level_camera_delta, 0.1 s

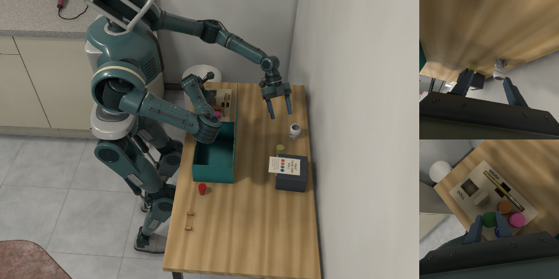R -44 1279 1391, 28 87 41, 82 1 -57, 30. L 261 1248 1280, 22 76 -62, 94 0 33, 66. Base. Camera 1346, -2 74 68, 100 3 0

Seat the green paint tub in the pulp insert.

R500500500500500500470 L516503489497484498500
